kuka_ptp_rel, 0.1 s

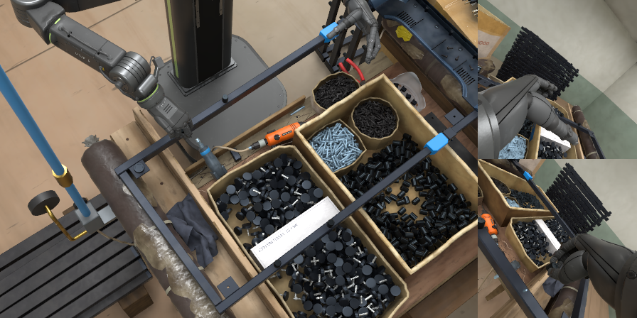R joints 78 110 -76 132 91 -44 4, 387 -375 263, 14 2 -99, 93 34 14, 6, tips 13 29 104, 20 49 105, 5 47 105, -8 36 47, -18 35 43. L joints 56 40 -46 137 22 -65 134, 489 17 421, 36 -92 -16, -93 -36 -2, 81, tips 13 10 103, 18 -89 104, 3 -89 105, -11 -90 102, -24 -88 86. Torso joints 689. Camera 954 -660 1590, -30 25 -92, 58 82 3

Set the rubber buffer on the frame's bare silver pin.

R: PTP_REL {A1 -0.55, A2 0.87, A3 -0.40, A4 0.49, A5 0.38, A6 0.06, A7 -1.05}
R: GRIP(0.0)
L: PTP_REL {A1 0.11, A2 -0.02, A3 0.04, A4 -0.01, A5 0.12, A6 -0.07, A7 -0.01}
